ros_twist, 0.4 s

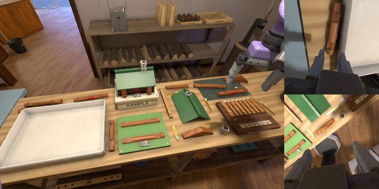R 480 -300 1208, 0 0 -100, -22 -97 0, 94. L 338 724 964, 3 -24 -97, 10 -97 24, 32. Base. Camera 129 8 1488, 68 7 -73, 10 -100 0

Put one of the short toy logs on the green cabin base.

right_twist: {linear: {x: 0.000, y: 0.000, z: 0.000}, angular: {x: 0.00, y: 0.00, z: 0.00}}
right_gripper: {position: 0.094}
left_twist: {linear: {x: 0.035, y: -0.016, z: -0.088}, angular: {x: 0.00, y: 0.00, z: 0.00}}
left_gripper: {position: 0.033}
cmd_vel: {linear: {x: 0.000, y: 0.000}, angular: {z: 0.000}}
